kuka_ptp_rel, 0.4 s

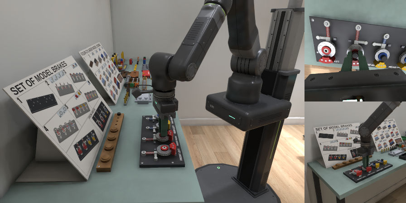R joints -19 45 92 0 43 32, 536 95 51, 0 0 -100, -22 -98 0, 15. Torso joints 472. Base. Camera 825 612 405, -40 -83 -38, -90 43 0

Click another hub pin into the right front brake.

PTP_REL {A1 -0.07, A2 0.06, A3 -0.09, A4 -0.06, A5 0.10, A6 0.11}
GRIP(29.6)
